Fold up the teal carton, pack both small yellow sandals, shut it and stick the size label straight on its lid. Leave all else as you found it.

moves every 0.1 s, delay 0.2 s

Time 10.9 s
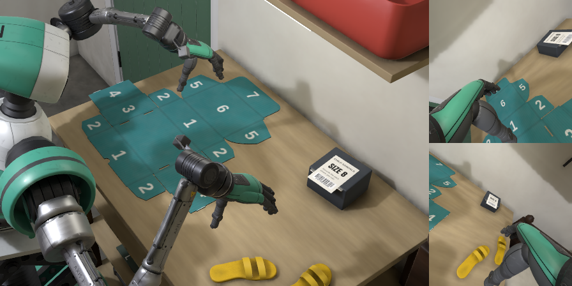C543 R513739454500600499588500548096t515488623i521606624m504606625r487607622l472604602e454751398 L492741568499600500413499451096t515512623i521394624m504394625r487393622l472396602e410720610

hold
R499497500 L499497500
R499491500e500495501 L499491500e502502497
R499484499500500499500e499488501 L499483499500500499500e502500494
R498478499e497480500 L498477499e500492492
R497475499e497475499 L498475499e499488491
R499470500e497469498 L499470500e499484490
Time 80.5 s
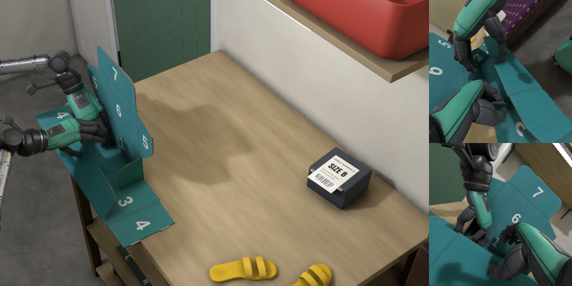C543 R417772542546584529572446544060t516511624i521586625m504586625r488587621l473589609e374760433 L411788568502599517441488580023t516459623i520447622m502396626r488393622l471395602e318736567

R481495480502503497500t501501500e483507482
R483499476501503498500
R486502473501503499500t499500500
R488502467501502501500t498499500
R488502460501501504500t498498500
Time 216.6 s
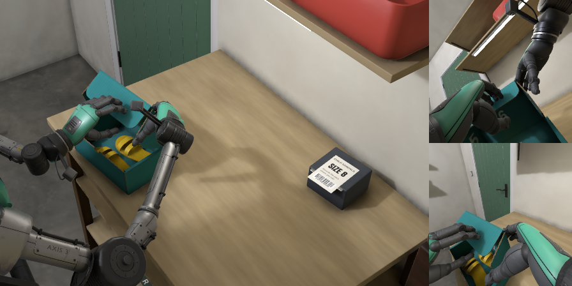C543 R458746529443573538536481591093t515493625i521601625m504600625r488601622l472600605e454726407 L439750534565550557463587466043t515480625i521424626m504420625r488426622l472424609e323740540

R489512489508500497500i500498501 L489516490495500505500i500501500m500508500r500499500
R492508492505500498500 L493512493i500499500
L498505498498500502500i500498500
Ri500497501 L501501501499500501500
Lm500501500
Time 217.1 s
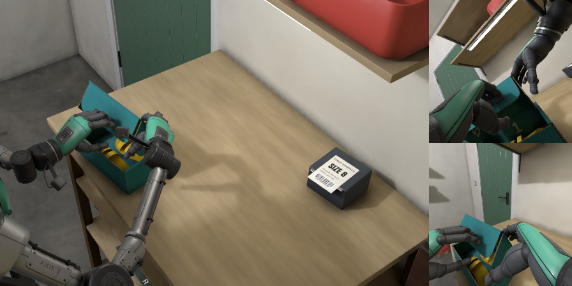C543 R454750525447571546536469588093t515493625i521601625m504601625r488601622l472600605e450731400 L434756529562558553457582461037t515480625i521427626m504429626r488426622l472424609e321740539

hold
Lm500499500
R499501500501499500500 L500502500
R496507497504499499500 L497508497m500498500
R492513493507500497500 L494514493499500502500m500498500
R490516490509500496500i500497500 L492519492498500503500
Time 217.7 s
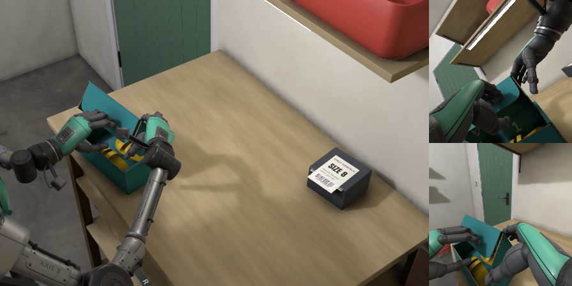C543 R453751524446570548535467588093t515493625i521601626m504601625r488601622l472600605e449732399 L434757529562558553457581461038t515480625i521426626m504428625r488426622l472424609e320740538

R490517490509500496500 L493521493497500503500
R491518491509500496500 L494523494497500502500
R492518493509500496500 L496523495497500503500
R494516494506500498500m501499500 L497519496
R495512495503500499500 L497515497498500502500i500499500
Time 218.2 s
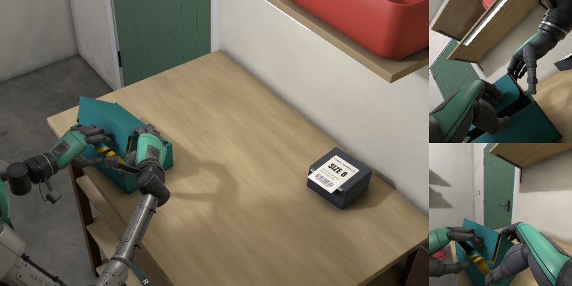C543 R449758521451565558532452582092t515493625i521599625m504601625r488601622l472600605e442738394 L430767525559562551454578458038t515480625i521427626m504427625r488426622l472424609e319741536

R495510496i500500501r500499500 L497510498
R496508497i500502500m500498500 L498506498m500499500
R497506497
R497505498r500496501
Rm500496501 Li500497500m500498501
